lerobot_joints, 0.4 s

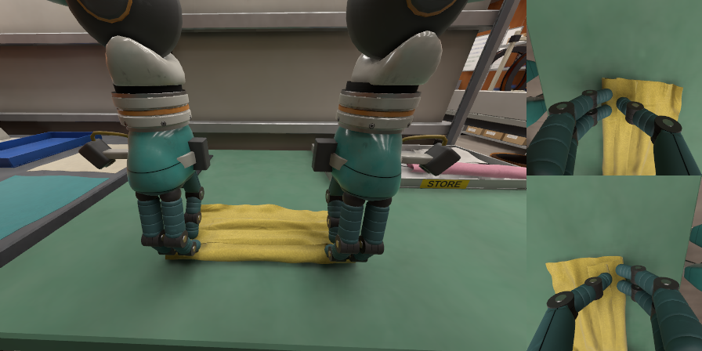R joints 103 49 -102 116 89 -63 -90, 381 -98 30, 4 0 -100, -100 5 -4, 5, tips 0 -11 145, 12 10 146, -12 11 146. L joints 114 46 -116 114 -84 51 81, 391 99 30, 4 0 -100, 100 -5 4, 5, tips 0 11 145, 12 -10 146, -12 -10 146. Torso joints 483. Base. Head 0 26. Camera 200 0 211, 90 0 -44, 0 -100 0
{"right_j1.pos": 103.1, "right_j2.pos": 49.5, "right_j3.pos": -102.1, "right_j4.pos": 116.4, "right_j5.pos": 88.7, "right_j6.pos": -62.6, "right_j7.pos": -90.3, "right_grip.pos": 4, "right_thumb_x.pos": 0.0, "right_thumb_y.pos": -11.4, "right_thumb_z.pos": 145.5, "right_index_x.pos": 11.5, "right_index_y.pos": 10.0, "right_index_z.pos": 146.4, "right_middle_x.pos": -11.5, "right_middle_y.pos": 10.6, "right_middle_z.pos": 146.5, "left_j1.pos": 113.9, "left_j2.pos": 45.8, "left_j3.pos": -115.8, "left_j4.pos": 114.2, "left_j5.pos": -84.2, "left_j6.pos": 51.2, "left_j7.pos": 81.0, "left_grip.pos": 4, "left_thumb_x.pos": 0.0, "left_thumb_y.pos": 11.3, "left_thumb_z.pos": 145.4, "left_index_x.pos": 11.5, "left_index_y.pos": -10.4, "left_index_z.pos": 146.3, "left_middle_x.pos": -11.5, "left_middle_y.pos": -10.2, "left_middle_z.pos": 146.2, "t1.pos": 483.4, "forward.pos": 0.0, "left.pos": 0.0, "turn_left.pos": 0.0, "pan.pos": -0.1, "tilt.pos": 25.8}

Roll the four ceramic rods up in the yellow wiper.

{"right_j1.pos": 102.1, "right_j2.pos": 48.7, "right_j3.pos": -102.4, "right_j4.pos": 114.6, "right_j5.pos": 88.2, "right_j6.pos": -62.2, "right_j7.pos": -91.2, "right_grip.pos": 4, "right_thumb_x.pos": 0.0, "right_thumb_y.pos": -11.6, "right_thumb_z.pos": 145.9, "right_index_x.pos": 11.5, "right_index_y.pos": 10.3, "right_index_z.pos": 146.6, "right_middle_x.pos": -11.5, "right_middle_y.pos": 10.4, "right_middle_z.pos": 147.1, "left_j1.pos": 112.8, "left_j2.pos": 45.2, "left_j3.pos": -116.1, "left_j4.pos": 113.0, "left_j5.pos": -84.8, "left_j6.pos": 50.7, "left_j7.pos": 80.7, "left_grip.pos": 4, "left_thumb_x.pos": 0.0, "left_thumb_y.pos": 12.1, "left_thumb_z.pos": 145.3, "left_index_x.pos": 11.5, "left_index_y.pos": -10.7, "left_index_z.pos": 146.4, "left_middle_x.pos": -11.5, "left_middle_y.pos": -10.4, "left_middle_z.pos": 146.1, "t1.pos": 483.5, "forward.pos": 0.0, "left.pos": 0.0, "turn_left.pos": 0.0, "pan.pos": -0.2, "tilt.pos": 25.9}
